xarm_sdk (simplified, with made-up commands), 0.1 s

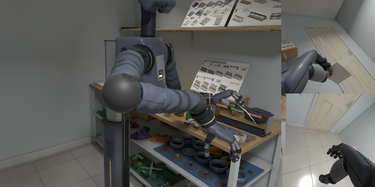R 421 -230 942, 0 0 -100, 97 26 0, 70, tips 15 5 124, 21 89 125, 4 89 125, -12 90 122, -28 92 108. L 499 140 1026, 86 8 -51, -50 -4 -86, 0, tips 15 -40 124, 22 -51 125, 4 -50 125, -12 -46 121, -27 -49 110. Base. Camera 406 -985 1354, -35 90 -26, 93 37 2
right.set_servo_cartesian([421.5, -230.1, 942.2, -179.8, -0.1, 105.0])
right.set_gripper_position(617)
right.move_thumb(15.0, 4.7, 124.4)
right.move_index(21.4, 89.4, 125.1)
right.move_middle(4.0, 89.3, 125.2)
right.move_ring(-12.2, 89.7, 121.6)
right.move_little(-27.7, 91.9, 108.3)
left.set_servo_cartesian([498.6, 139.5, 1026.0, -120.3, 0.1, -84.8])
left.set_gripper_position(0)
left.move_thumb(15.1, -39.9, 123.6)
left.move_index(21.5, -50.8, 125.4)
left.move_middle(3.6, -50.4, 125.1)
left.move_ring(-12.3, -46.0, 120.9)
left.move_little(-27.2, -48.8, 109.5)
base.move(0.0, 0.0, 0.0)

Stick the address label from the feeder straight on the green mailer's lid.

right.set_servo_cartesian([418.9, -230.7, 943.8, -180.1, 0.0, 105.0])
right.move_thumb(15.1, 4.4, 124.4)
right.move_index(21.4, 88.7, 125.1)
right.move_middle(3.8, 89.8, 125.2)
right.move_ring(-12.2, 89.5, 121.6)
right.move_little(-27.6, 91.8, 108.7)
left.set_servo_cartesian([496.6, 139.1, 1027.1, -120.2, 0.1, -84.7])
left.move_thumb(15.9, -51.8, 119.5)
left.move_index(19.9, -42.4, 121.8)
left.move_middle(4.5, -46.4, 123.3)
left.move_ring(-12.2, -45.8, 120.8)
left.move_little(-27.3, -48.8, 109.5)
base.move(-32.8, 1.1, -4.4)
